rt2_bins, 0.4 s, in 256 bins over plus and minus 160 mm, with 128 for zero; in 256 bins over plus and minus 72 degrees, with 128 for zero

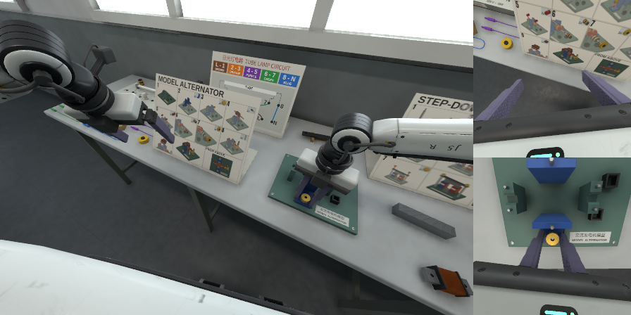R 424 -145 43, 1 0 -100, -41 -91 -1, 35. L 429 342 192, 41 7 -91, 18 -98 0, 128. Base. Head 12 48. Camera 147 16 495, 65 14 -75, 21 -98 0

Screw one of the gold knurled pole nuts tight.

0 128 128 128 127 128 212 185 128 128 128 128 128 128 0 128 128 128 128 128
